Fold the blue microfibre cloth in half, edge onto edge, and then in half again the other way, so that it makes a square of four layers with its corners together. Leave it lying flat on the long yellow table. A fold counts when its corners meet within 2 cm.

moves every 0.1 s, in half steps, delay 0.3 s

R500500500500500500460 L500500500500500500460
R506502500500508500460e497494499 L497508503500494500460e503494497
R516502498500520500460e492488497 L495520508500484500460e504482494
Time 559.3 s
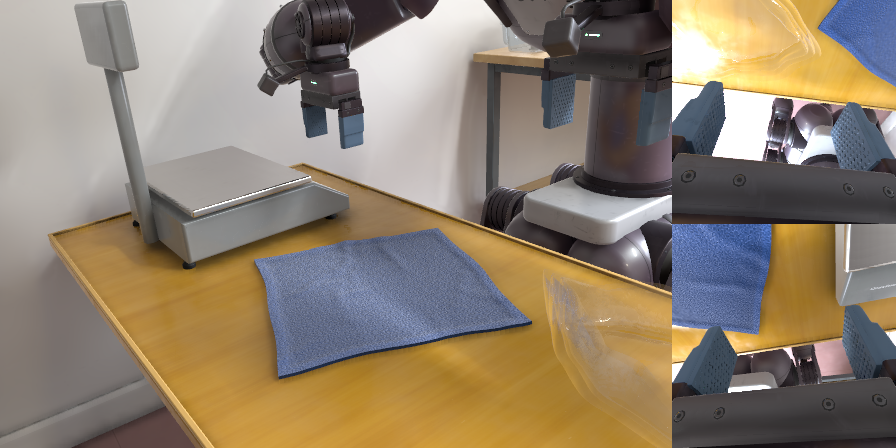C523 R493564488501600500444501583094e471539570 L562544398500600500445500583094e628534354

R531506497500536500500e486478490 L490536514500470500460e505476492
R544510496498550501500e481470484 L486548520501460502460e501476491
R550516496498558501460e488488479 L484556521501454502466e495482493
R552516495498562501461e497512475 L485558523501454502500e492486495
R550518496499562498500e505528474 L484556521501456502500e487504501
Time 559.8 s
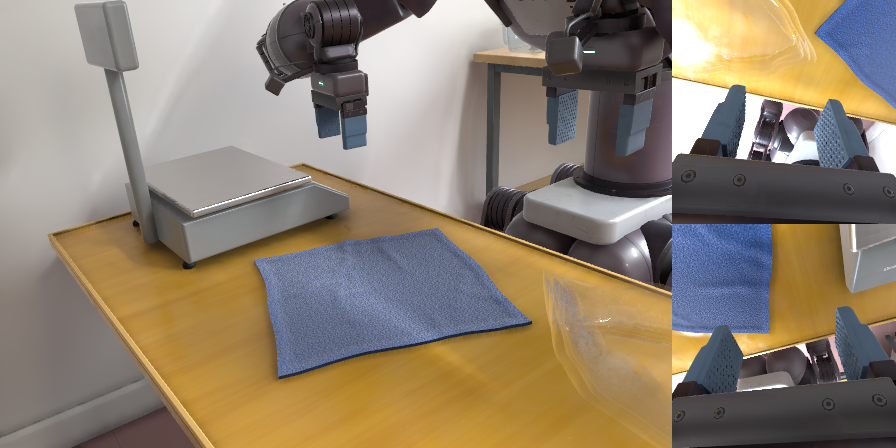C523 R499565488500600499464501593068e468535568 L560550400500600500430500572047e628530353

R545520496498560501500e516548475 L484552521501458502500e486528508
R541522495498552501500e554606478 L486548518503462501500
R535518495500542500500e580636480 L490538514503470501500
R525516497501536497500e567602485 L492528512500478500500
R516512498500526500500e533544490 L493524511500482500500
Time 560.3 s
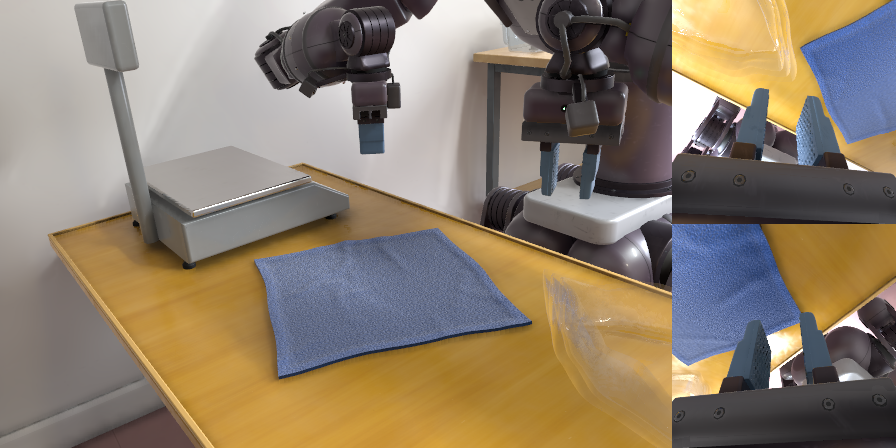C523 R511570486499600498515502599029e472546562 L557564405499600500409499540028e625533354

R508508499500514500500e507512495 L493522509500484500500
R504502499e501502497
hold
L500500500
L500502500500500500500
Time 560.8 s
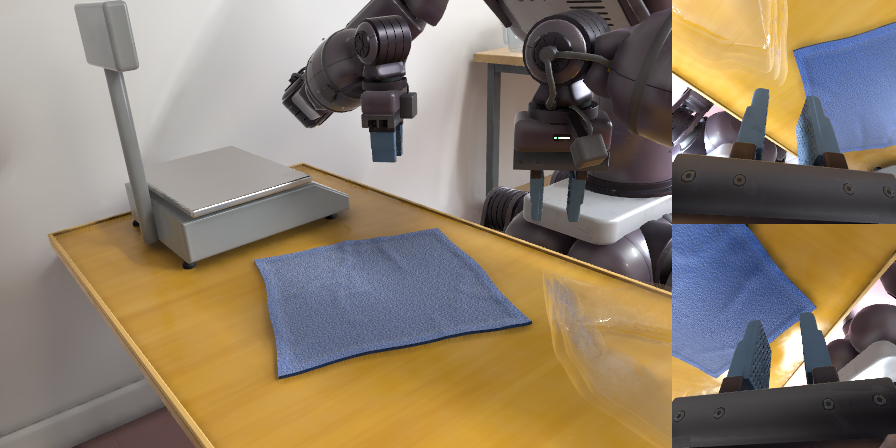C523 R515572486500600499534501594029e481560559 L555570408499600500403499526028e624540356

R500502500 L500502500
R506512500501510502500e498498501 L498506505500494500500
R513524499501522502500e497494503 L495512508501488502500
R523542498500538500500e497498503 L490524514501478502500
R531554497498550501500e503504501 L487534518500472500500
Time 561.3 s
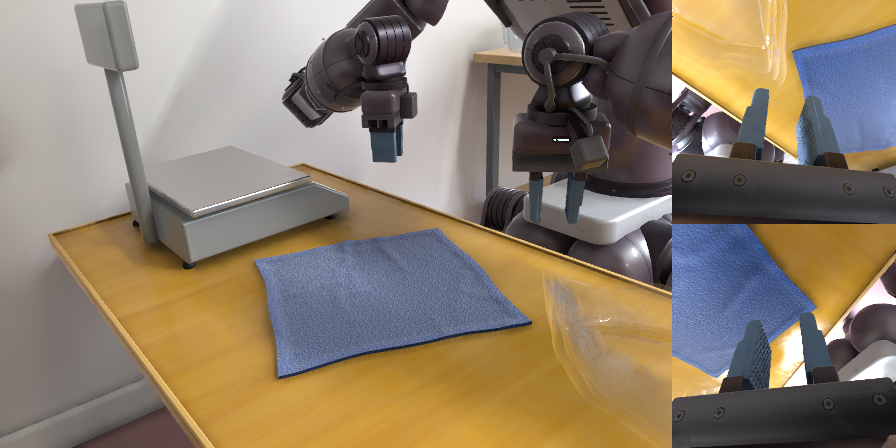C523 R515573486499600499536501593029e481559559 L555571408499600500403499524028e623540357

R537558497498556501500e505508496 L486540520500468500500
R537552497498558501500e505508492 L486540518501468502500
R540546498498560501500e504508488 L489542517501470502500
R538544498498560501500e505510485 L489544515500472500500
R537540497498560501500e504510481 L488546513500472500500
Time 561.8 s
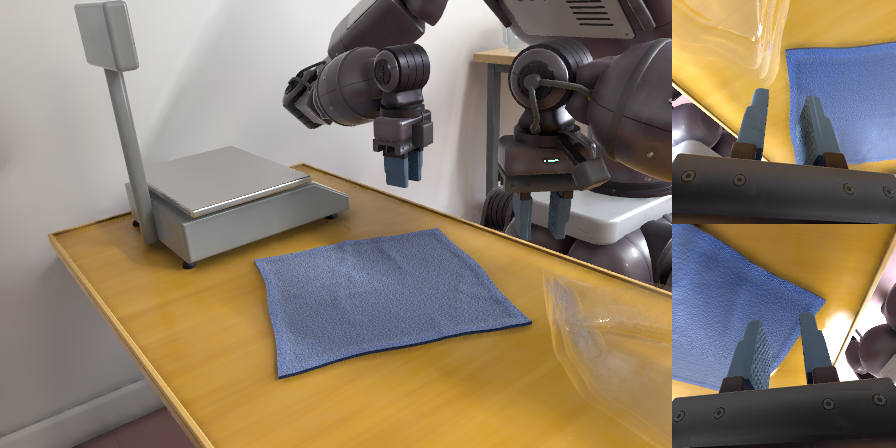C523 R523586485498600499571502571029e481560559 L552579412498600500400498501028e621549361

R537534497500558500500e505510479 L492544512499474503500
R531524497500546500500e500502478 L495538508501480502500
R521514499498532501500e493494481 L496524506500486500500
R509508501500516500500e491492488 L497514503500492500500
R503504501500506500500e496498495
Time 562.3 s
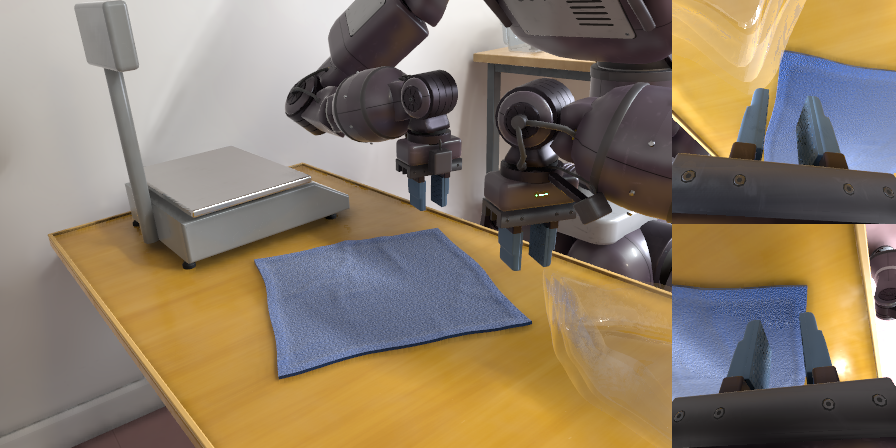C523 R532595484497600500596502529029e482562554 L549590415497600499402497478028e621558367

R500500500
hold
hold
hold
hold
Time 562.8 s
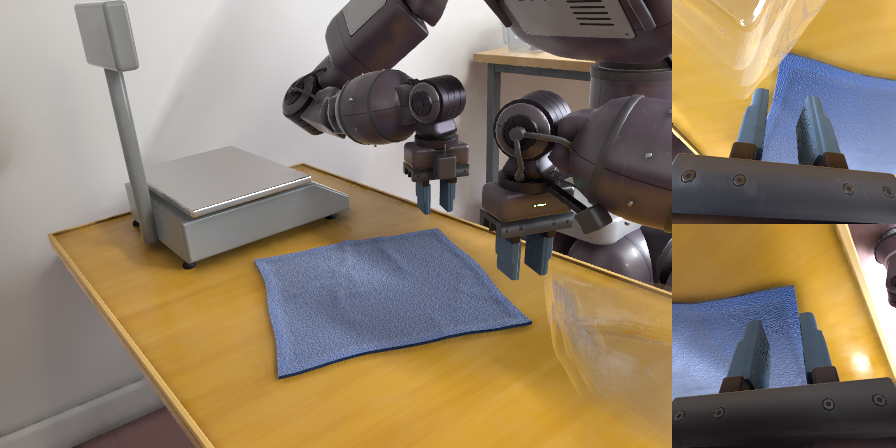C523 R533596484497600500598503521029e481562552 L549592416497600499403497475028e621559368

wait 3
R500502500 L500502500
R502510499 L498518501
R502522499 L494536502
R502532499499500498500 L491550504
R501536497 L491554504
R501536497 L493550503
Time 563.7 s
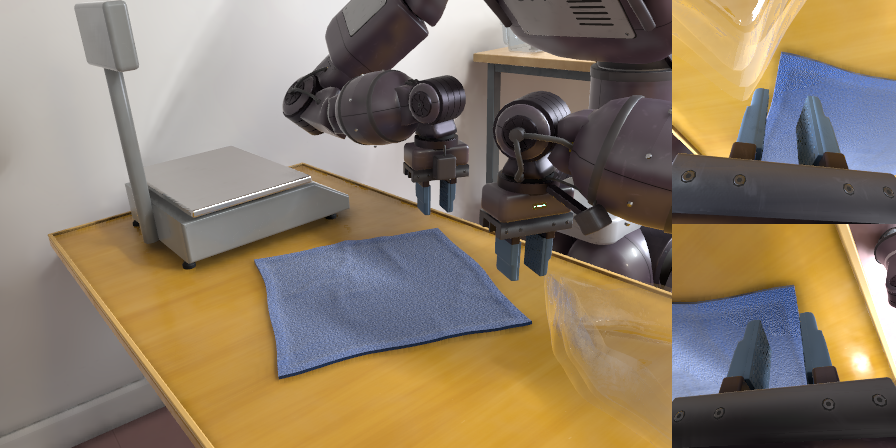C523 R534597484497600500598503521029e482562553 L549594416497600499403497475028e622560369

R502532499 L496542501
R500528500500498500500 L498530501
R500522500 L500522500
R500514500 L500514500
R501508502 L500508500
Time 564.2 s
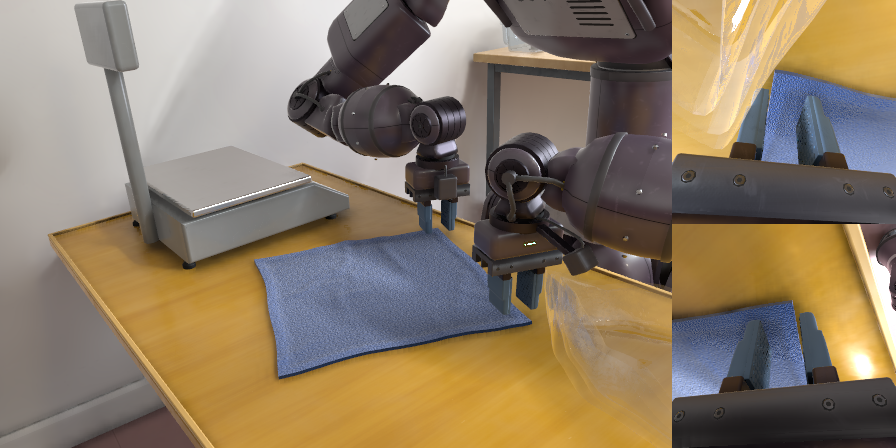C523 R534606484498600500598502521029e484564555 L547606416497600499403497475028e623564373

L500508500
R500506500
hold
R500504500 L502504499
hold
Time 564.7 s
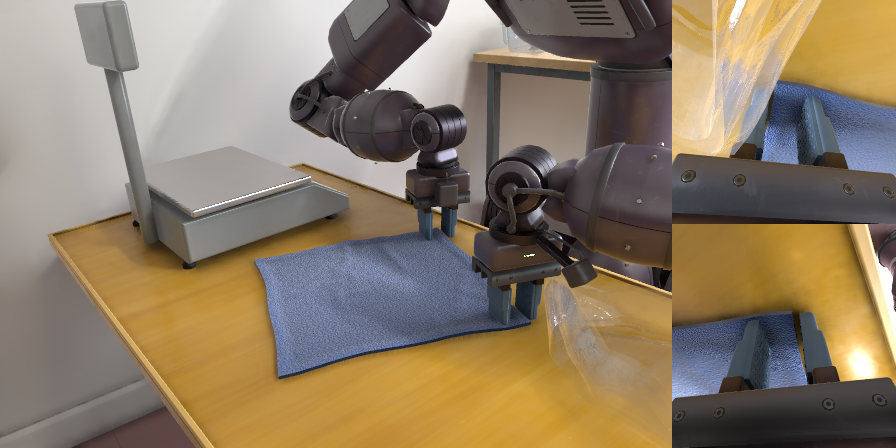C523 R534608484497600499597503522029e484564555 L547608417497600499403496475027e623565373

hold
L500504500
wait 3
R498504501500500500492 L497504499501500497492
R496504500500500500485 L496506500501500497490
R494504500 L495506498499500498490
R493504498501500497490 L495506498
R494504500501500497495 L495506498501500497491
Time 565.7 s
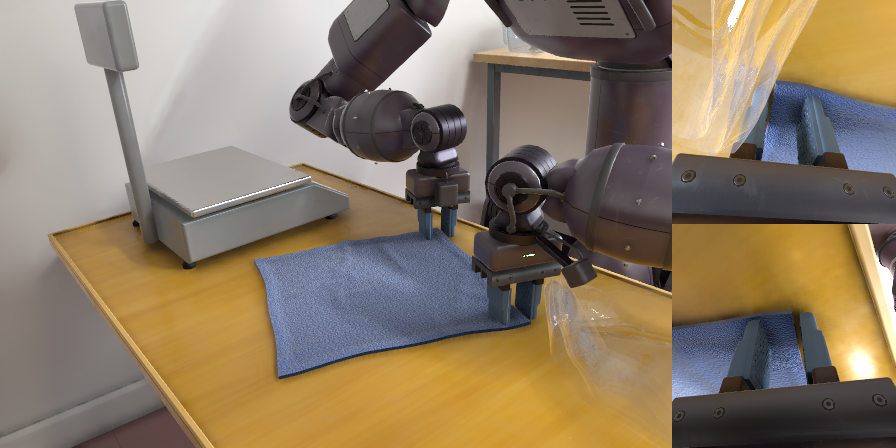C523 R533608484497600499597503522021e484564555 L547608416497600499403497475027e623565373

R491504499502500499495 L495506498502498499491
R491506499 L495506498500498500495
R491506499 L495506498
L495506498
R494506500 L495506498
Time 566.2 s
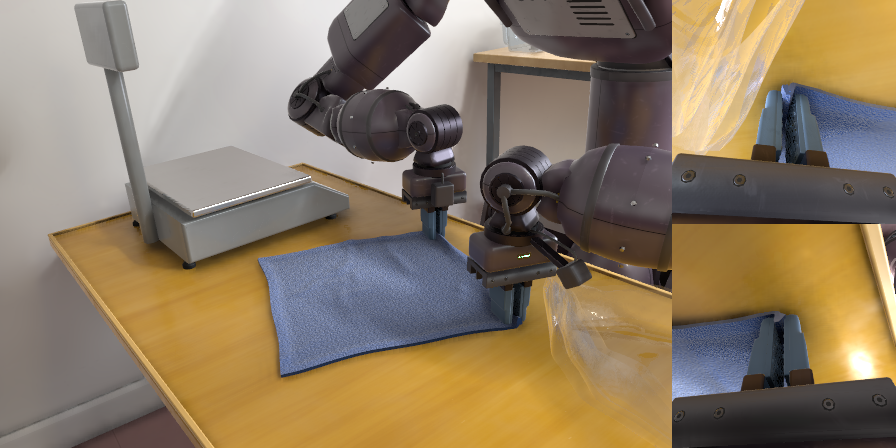C523 R532607483498600500597502522006e483563555 L545608416497600499403497474005e622565374

R496506500500502500490
L497506499501500497490
hold
hold
L499506498500500500500
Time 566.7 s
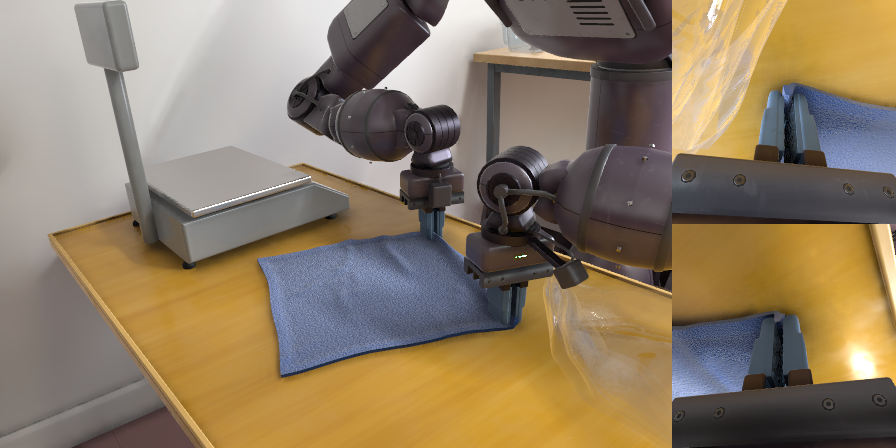C523 R531607483498600499598502522005e483563556 L544608416497600499403497475005e621565374

hold
R496492500 L499494498
R491472499 L497474497
R477446496 L481448494
R459424494 L459424492e448482486
R442416488 L440418488499502498500e429478486
R429420482501502497500 L432420483501506497500e415458474
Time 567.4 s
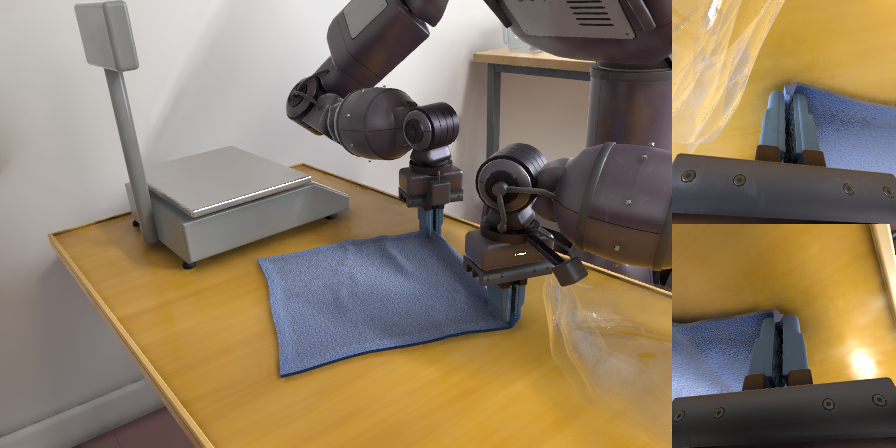C523 R530604483498600499598502522005e481561555 L544605416497600499403497475004e619565373

R423428478500504496500 L427428483501510497500e411442467
R418438475500504496500 L420438481500510496500e408430466
R410454476 L413456479e413448486
R402470477502502499500 L404470479500504500500e419468505
R396486479 L399486481500502500500e422486519
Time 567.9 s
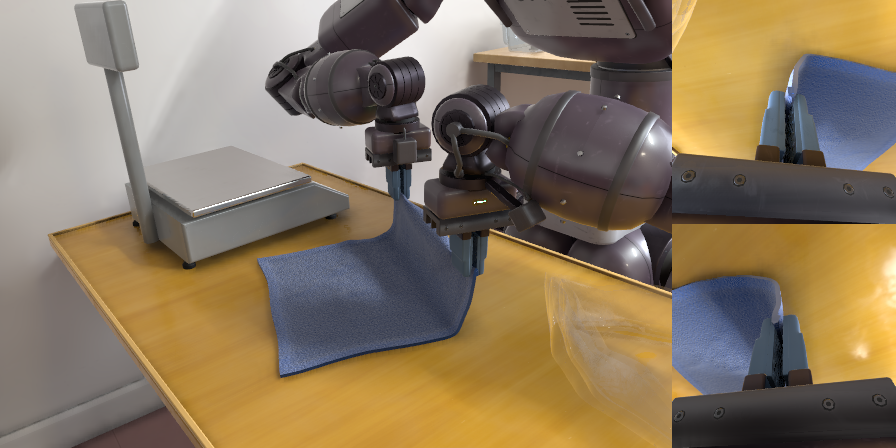C523 R514584479499600500598501520005e471547555 L528585412499600500402499479004e598553366

R396492479 L394492480e422486525
R404514483 L403514481e431492528
R413544486 L413544484e444502532
R420572487 L422572485e452512537
R424580486 L422580487e452514542
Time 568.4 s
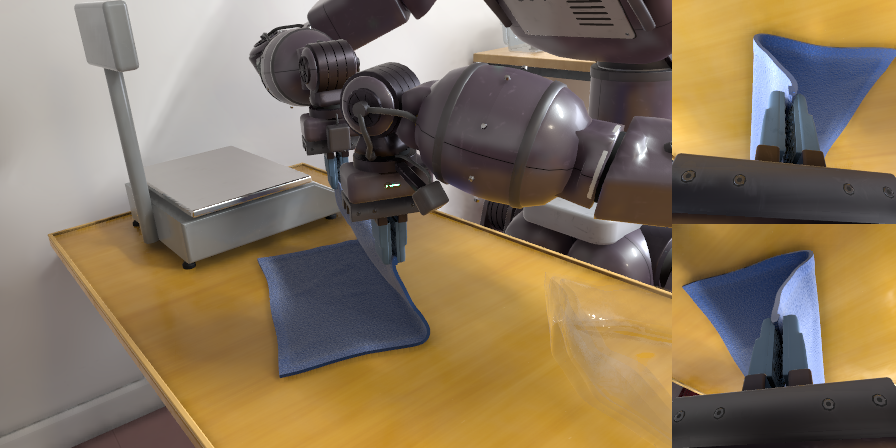C523 R489578473500600501598500519005e467537558 L503579407500600500402500481004e578547370

R437566487 L436566488
R457548493 L457550493
R477528496 L479528495
L493512498
L499504498
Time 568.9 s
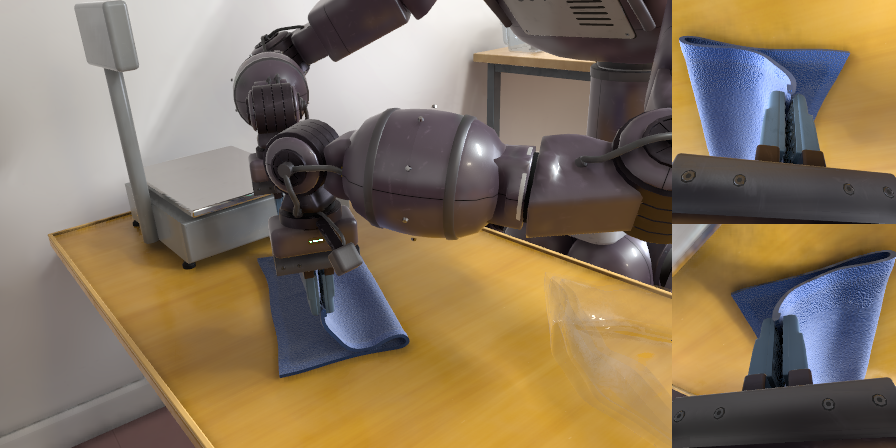C523 R470594470500600500598500519005e468540557 L484595403500600500402500481004e567550380

hold
hold
hold
hold
hold
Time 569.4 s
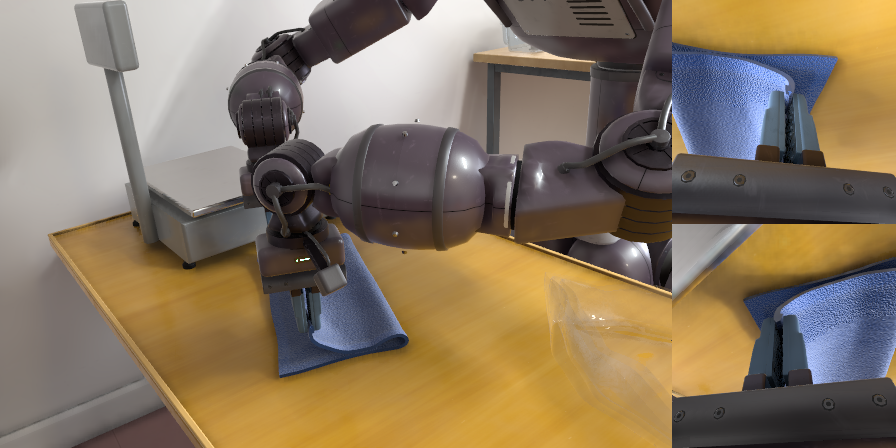C523 R468596470500600500598500519005e468541556 L482597403500600500402500481004e566550380

R500502500 L498502501
R492506497 L489506498
R483514494499500498500 L479512495502502499500
R485524495 L483522496
R493532498 L493530498
R502532499 L502530499
R502526499500500500540 L500526500500500500540
R500516500500500500540 L501516502500500500540
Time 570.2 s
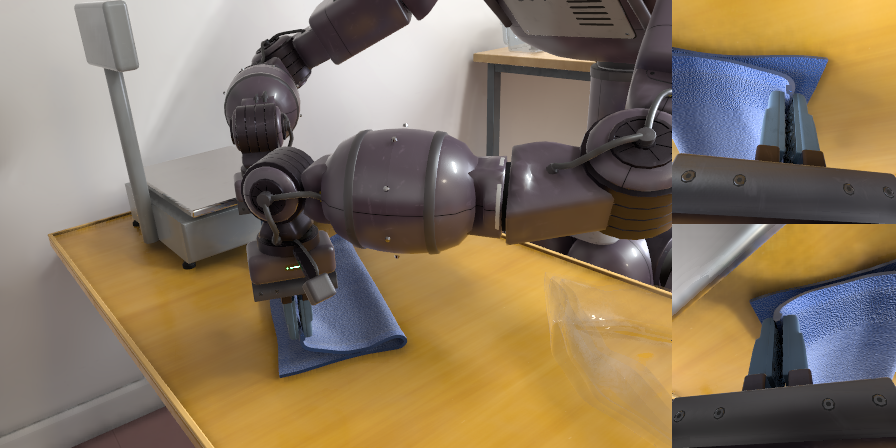C523 R466600469501600500598499519005e469543555 L479600402500600501402500482004e564551383

R498506501500500500540 L498506501500500500540
R497500499500500500540 L497500499500500500540
R497500499500500500537 L497500499500500500540
R496500500 L497500499500500500537
R496498500 L496498500
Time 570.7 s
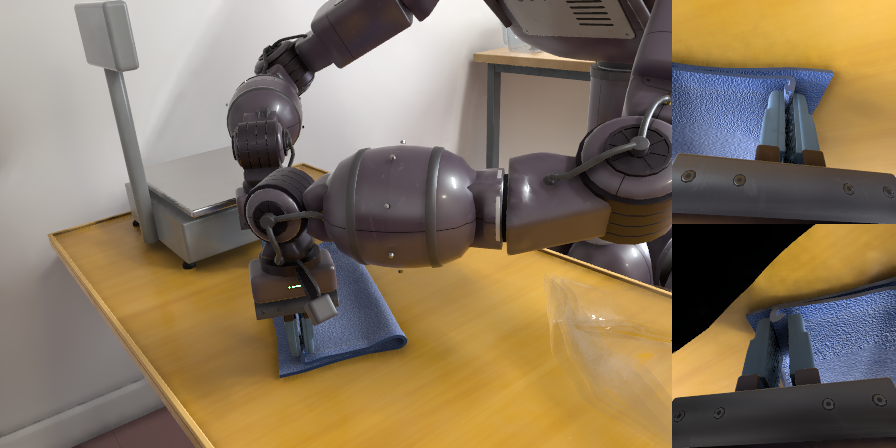C523 R466604469501600500598499519026e469544555 L479605402500600500402500481012e564552384

R496492500 L496494500
R496486500 L496488500
R493474498 L493474498
R489464498 L489462498
R489464498 L489464498
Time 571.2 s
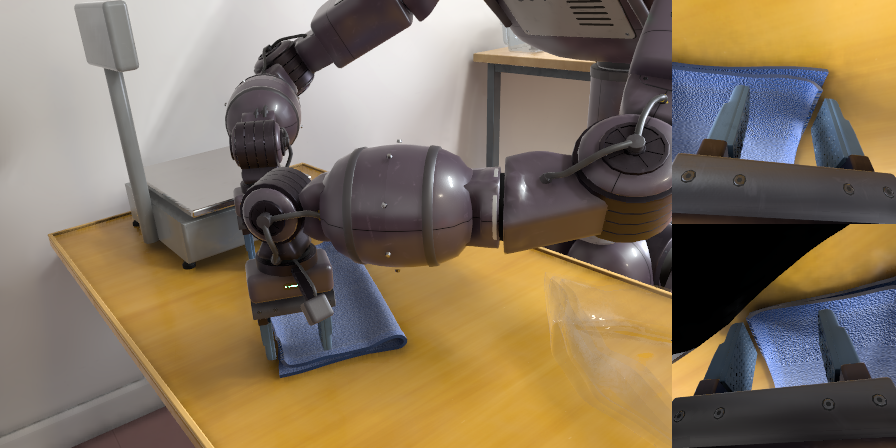C523 R465604469500600500598500519056e469543555 L478604402500600500402500482056e563551384

R491474499 L491474499
R496486500 L496486500
hold
hold
hold
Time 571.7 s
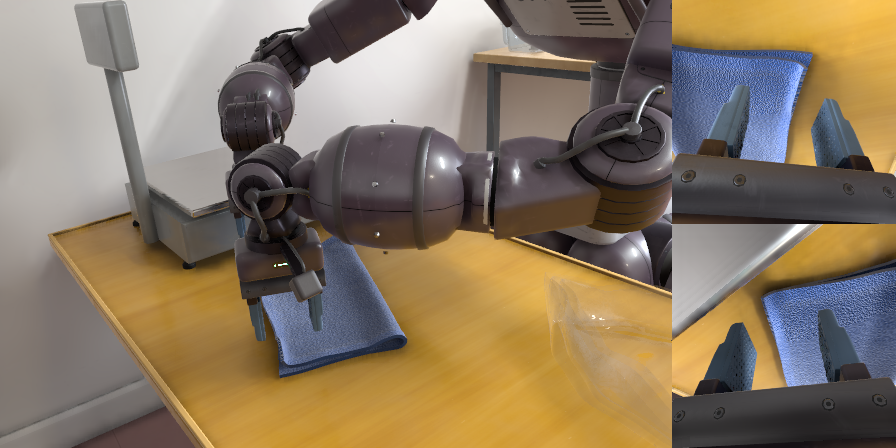C523 R463596468501600500598499519056e467540555 L476597402500600500402500481056e561548384

R500488500500496500510 L504496499501512502489e505490490
R501472502500492500500 L510490498501528504500
R504454505500486500500 L516482496501546504500
R509446512500480500500 L521480499503558503500
R513444517500474500500 L520480497504564505500
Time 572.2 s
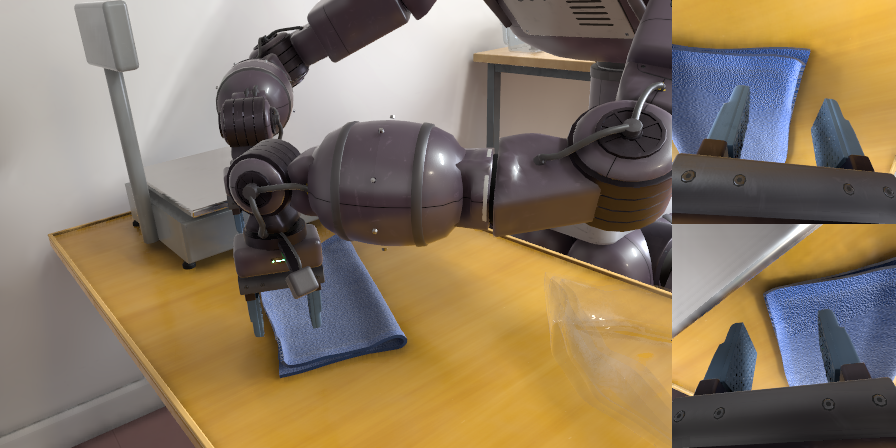C523 R462593468500600500598500522056e467538555 L477595401499600501401499490056e562547382

R517442521500470500500 L522482496504564505500
R520448525500468500500 L522486496504560505500
R520452529500466500500 L520490497504558505500
R522458535500464500500 L520492497504556505500e519486476
R523462538500462500500 L520494497502554506500e517484477
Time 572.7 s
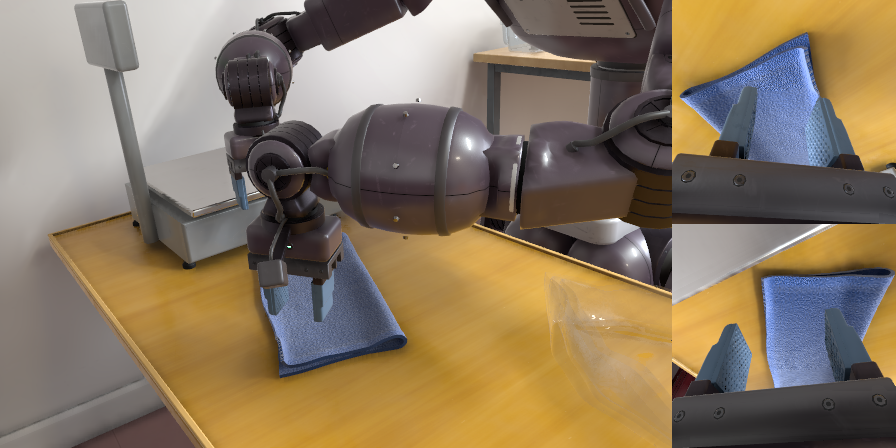C523 R466579473500600500590500543066e464530560 L482590401496600505409495542045e567544375

R526470546502458499500 L518498497502552506500
R528472556501456497500 L518502497503550503500
R528474575501452497500 L518504497503546503500
R528476590500450500500 L518506497501544504500
R528480603500448500500 L516510498501540504500
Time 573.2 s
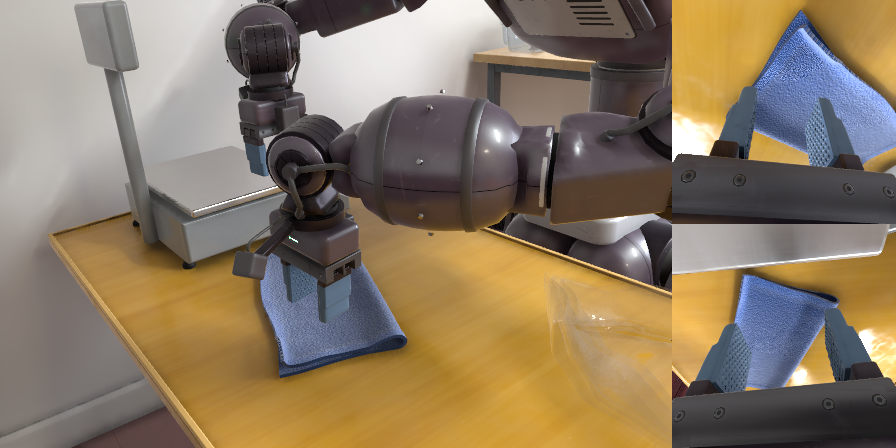C523 R472570484500600500570500572066e465521571 L487590400496599510439490578045e572542370

R528484609500448500500 L514512497501538504500
R530486613502448499500 L512514498503534503500
R528488609502450499500 L512514498503530501500
R521492584502462499500 L510512498501520502500
R514498555500474500500 L506508500500512500500
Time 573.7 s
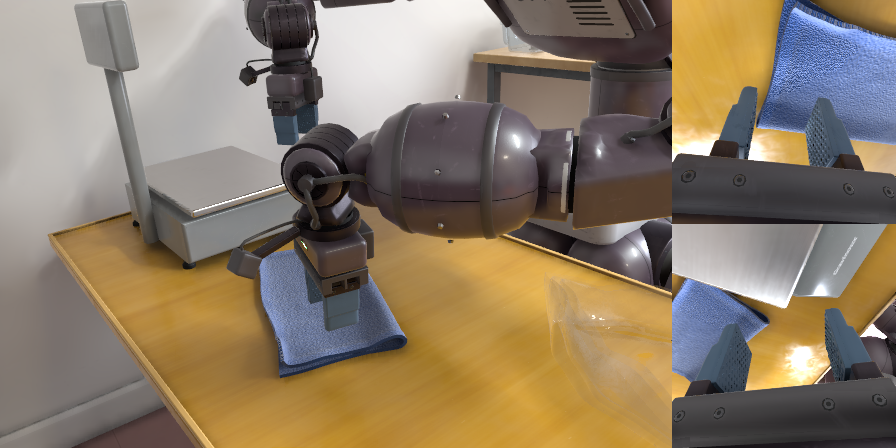C523 R479565509500600500531501595066e474499594 L491592399496599513470487594045e575542368

R505500526 L504506499500506500500
hold
hold
hold
R500500500
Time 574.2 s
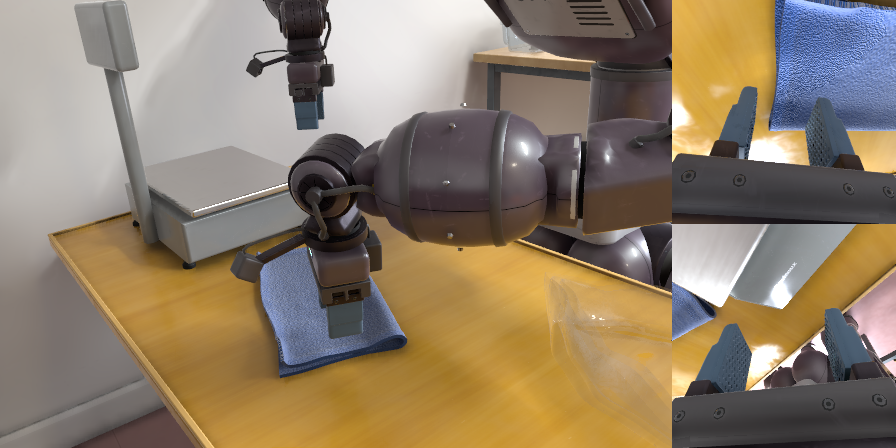C523 R482564522500600499511501599066e482481601 L492594399497599514481486597045e576542368

L498502501
L497516508
L496532517
L498546522
L498548522
R500500500 L497544516
L498538507
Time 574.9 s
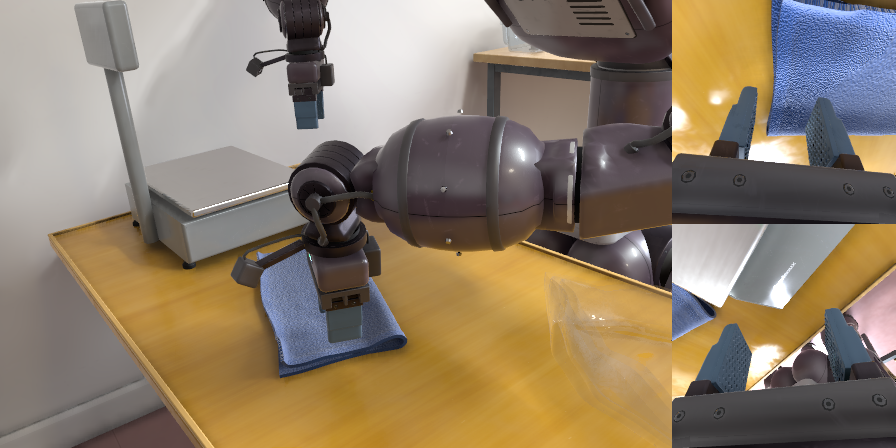C523 R482564522500600500512500599066e482481601 L492598401498599514480486597045e575545370

L499530503
L500524500
L500516500
L503514501500500500500
L502510499
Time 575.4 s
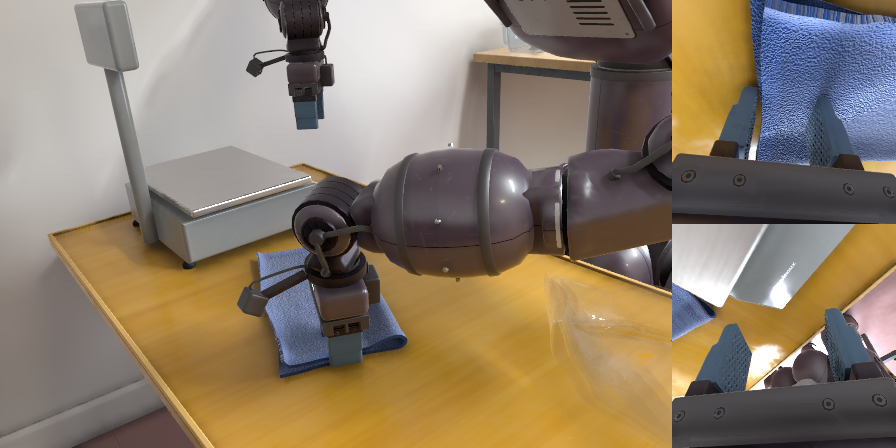C523 R482564522500600500512501599066e482481601 L491607404497599514480486597045e575548373

hold
L502508499
L502506499
hold
hold
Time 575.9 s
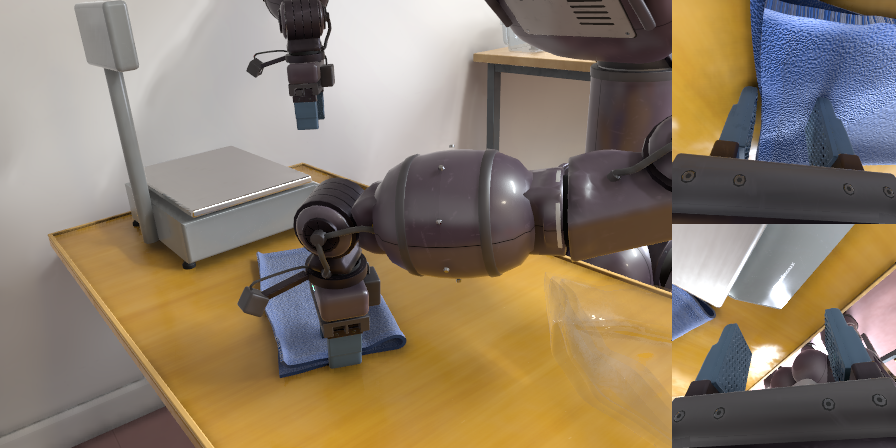C523 R482565522500600500512500599066e482481601 L491607404496599513481487597044e575549373

L501506502501500497492
L500504506501500497490
L501504508502500499490
L499506509
L499506509
L499504509499500498490
L499504509499500498490
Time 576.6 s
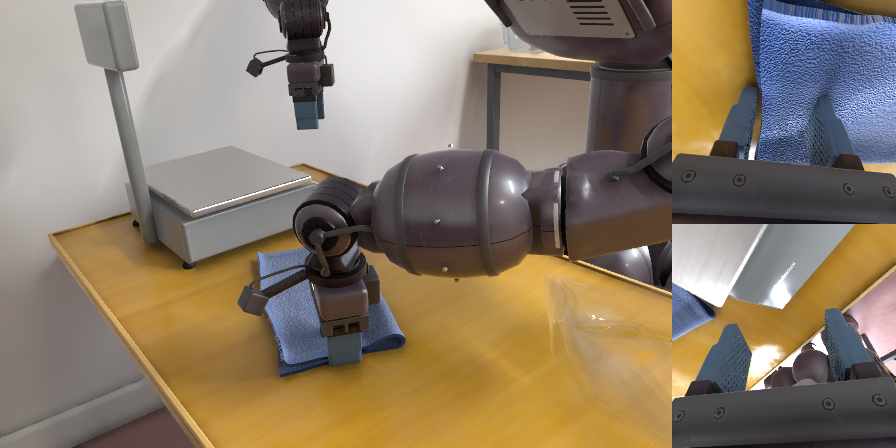C523 R482564522500600500512500599066e482481601 L491607405496599513481486597034e575549373

L500504511502500499490
L499504509502500499500
L499504509
L498504507500500500490
L499504509500500500490
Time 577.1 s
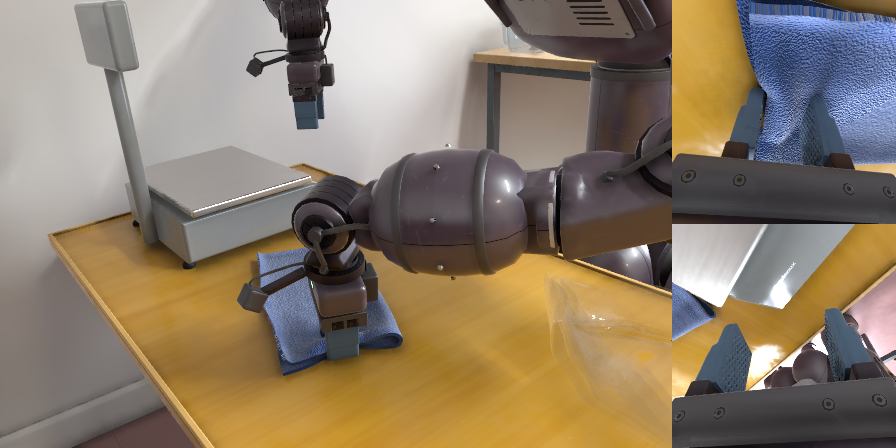C523 R482564522500600500512500599066e482481601 L491607407497599514480486597025e574549374

L498504507500500500490
L500504506499500498490
L501506502499500498492
L500506500500500500493
L502506499500500500495
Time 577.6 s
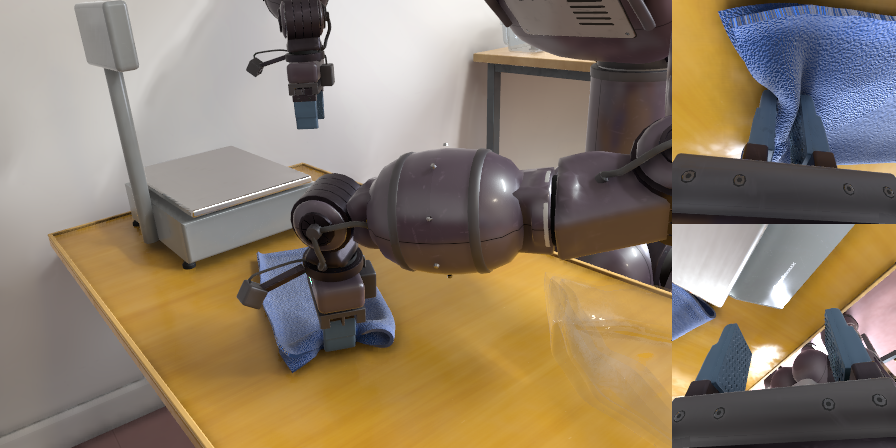C523 R482564522500600500512501599066e482481601 L490607408497599514480486597014e573550375

L502506499499500498495
L502506499499500498495
hold
hold
L501488502
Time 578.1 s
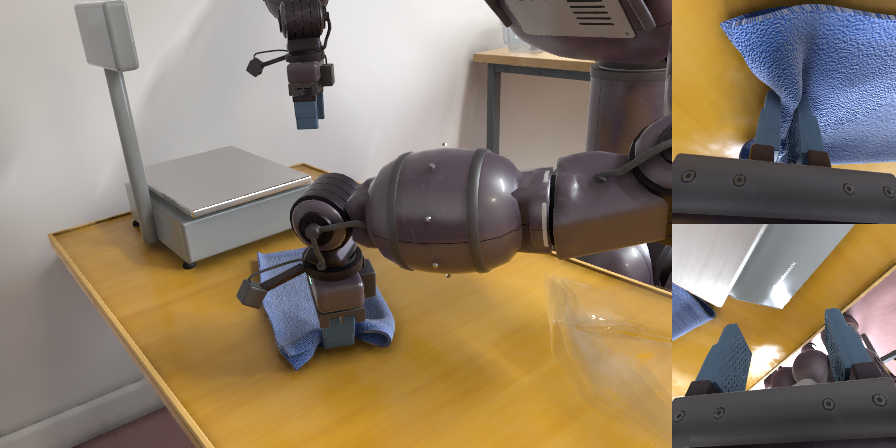C523 R482564522500600500512500599066e482481601 L490607409497599514481486597010e573550375

L499466509497500499500
L494440528491500499500
L490424547486500497500
L488418558483500496500
L489418562483500496500e446466516
L488432569486500497500e445472525
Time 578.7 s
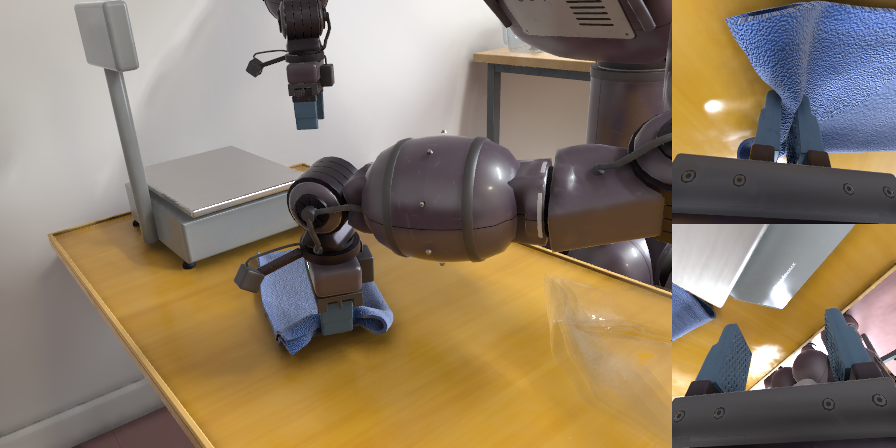C523 R482564522500600500512500599066e482481601 L489599412497599510481489598009e569546375

L486452576489500498500e444482538
L482474588490500497500e443494554
L480490595490500497500e440500563
L482514594492500497500e448508567
L483534585493500498500
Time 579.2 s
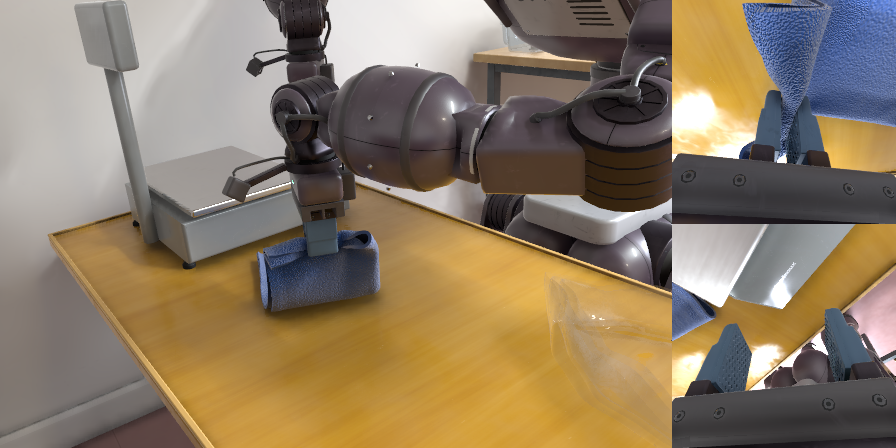C523 R482564522500600500512501599066e482481601 L486582430500600498480502598009e556541383

L484554577491500499500
L486564570491500499500
L490556553494500500500
L495536532496500501500
L497516514498500501500
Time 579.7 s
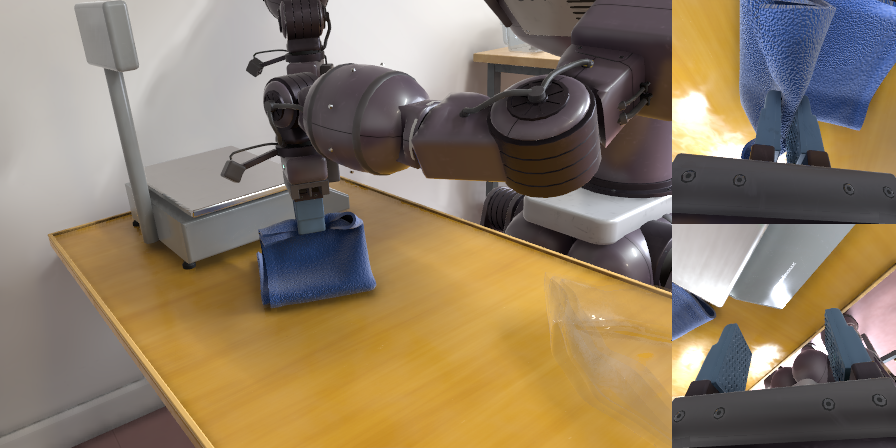C523 R482564522500600500512500599066e482481601 L481589452502600490480510598009e545545401

L500506506
hold
hold
hold
L500500500
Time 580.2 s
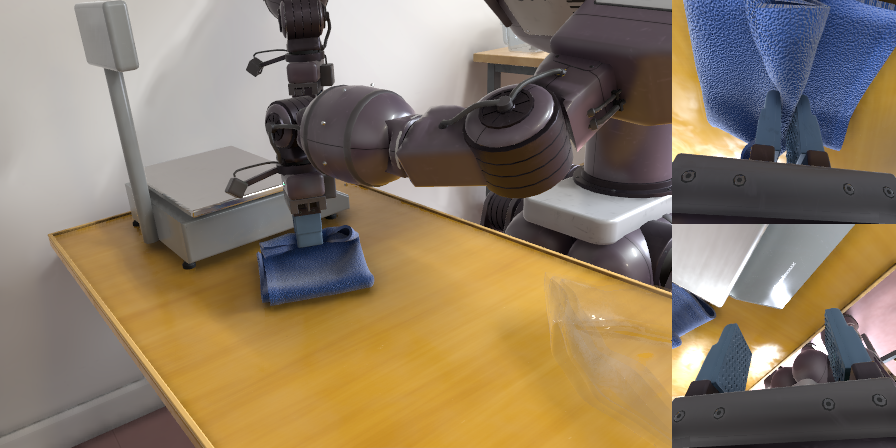C523 R482564522500600500512500599066e482481601 L480596458502599488480512597009e544547405

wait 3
L497502514495500498500
L494506528489500498500
L492514535486500497500
L494520528486500497500
L496526519489500498500
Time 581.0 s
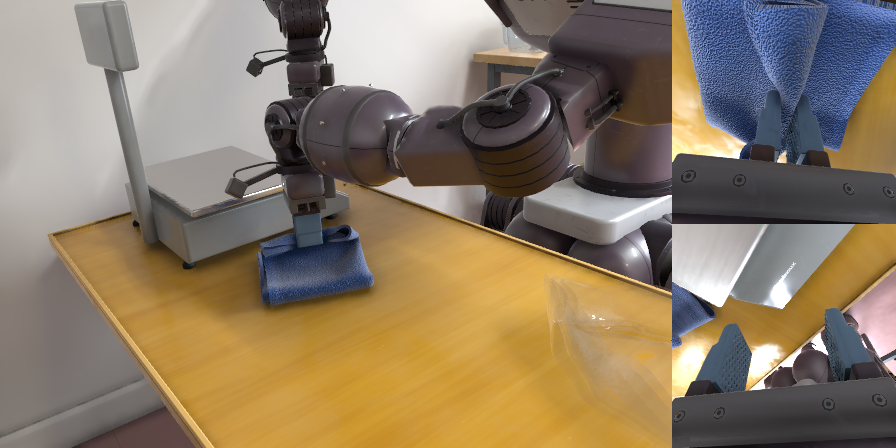C523 R482564522500600500512500599066e482481601 L480596460503599485481516597009e542546409

L498526511491500499540
L500518506496500500540
L500506504500500500540
L499500503500500500540
L499500503500500500540
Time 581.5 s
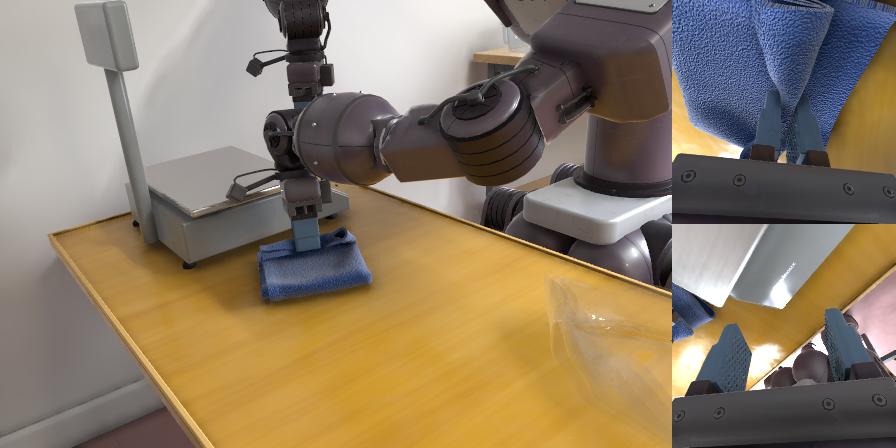C523 R482564522500600500512500599066e482481601 L479602465505597476481525595009e539547417

L500500504500500500536
hold
L500494506
L499488509
L499478513503500501500
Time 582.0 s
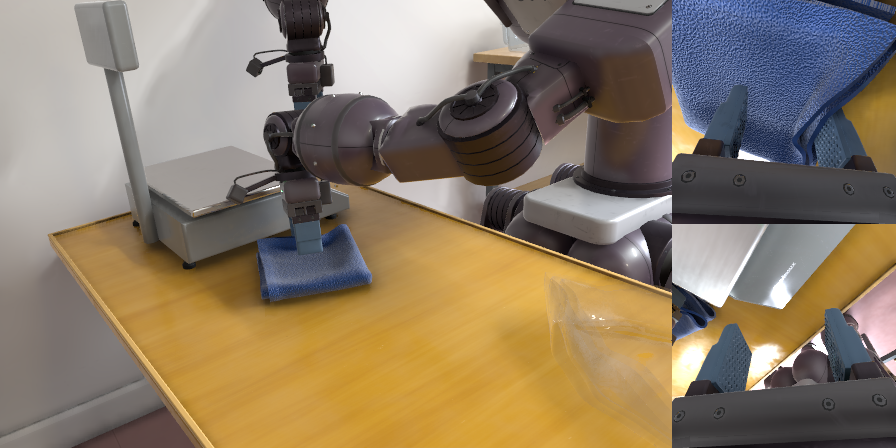C523 R482564522500600500512500599066e482481601 L479602466505597476481524595066e539547418

L497470514505500502500e492486497
L496464512514500503500e498488484
L497462508521500505500
L499474503520500503500
L501484502513500501500
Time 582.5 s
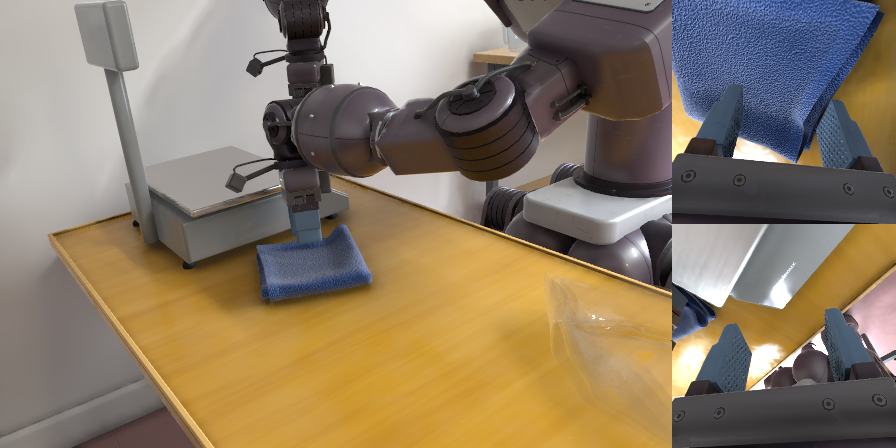C523 R482564522500600500512501599066e482481601 L478596469504598480481520596066e538545417

L501492502507500502500
L500496500
hold
hold
hold
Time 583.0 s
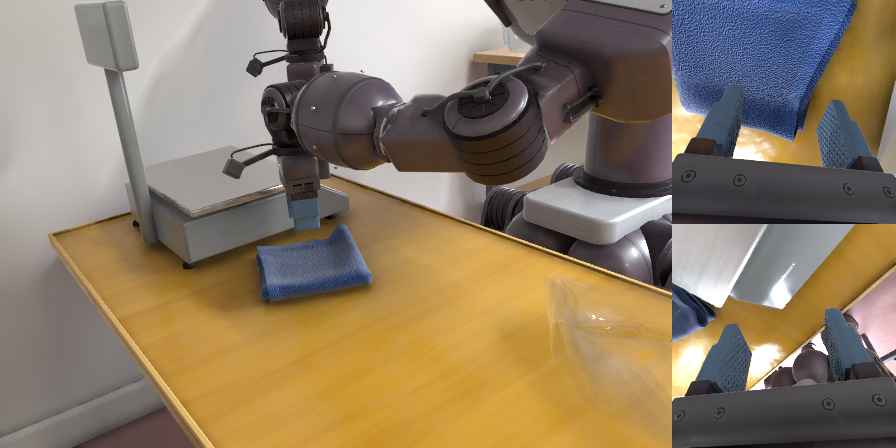C523 R482564522500600500512500599066e482481601 L478592469501600491480509598066e540545413

L520502490506500500522
L540502481511500500500
L558506472513500501500
R500500500 L561508470511500502500
L560520473
L551530476e539520462
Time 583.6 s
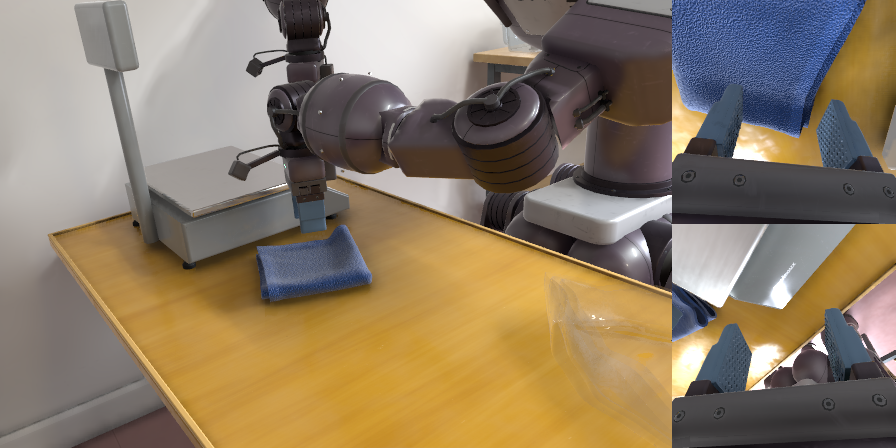C523 R482564522500600500512500599066e482481601 L483592467501600496480504598066e545549406

L535538485e528516477
L518540491
L507540497
L502536499
L500528500
